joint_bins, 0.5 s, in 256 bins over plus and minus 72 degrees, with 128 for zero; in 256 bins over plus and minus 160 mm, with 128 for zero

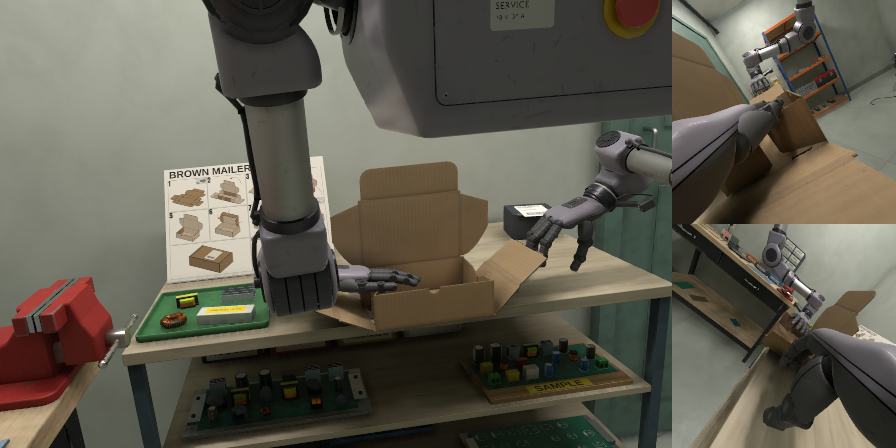R joints 7 36 92 89 -94 -83, 404 -320 915, 0 27 -96, 0 96 27, 62, tips 15 8 125, 24 86 125, 5 86 125, -14 86 122, -36 86 109. L joints 13 -3 79 61 -98 -83, 412 53 850, -16 -44 -89, 1 90 -44, 28, tips 53 -104 74, 30 -143 97, 5 -153 102, -20 -144 97, -44 -122 86. Torso joints 556. Base. Camera -448 237 1268, 96 -13 -25, -16 -98 -8

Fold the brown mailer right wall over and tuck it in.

128 120 133 144 132 134 167 128 128 128 128 128 128 128 128 128 128 128 128 128 128 128 128 128 128 128 127 129 76 129 128 128 128 128 128 128 128 128 128 128 128 128 128 128 128 128 128 128
